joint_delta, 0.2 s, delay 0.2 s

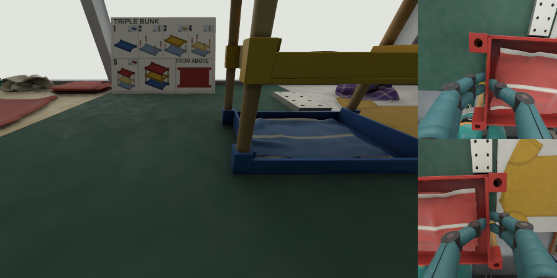R joints 150 93 -103 108 -62 98 -48, 434 -313 273, 0 0 -100, 3 -100 0, 0, tips 0 -8 145, 12 10 147, -12 9 147. L joints 139 35 -75 85 -64 97 -6, 431 -59 271, 0 0 -100, 1 -100 0, 0, tips 0 8 145, 12 -9 146, -12 -9 146. Torso joints 399. Base. Head 0 32. Camera 187 0 147, 85 0 -53, 0 -100 0

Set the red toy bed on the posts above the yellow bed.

R500500501500501501499512t500492499i500507499m500507499 L500500500500501500500512t500507500i500493500m500493500 B500500500
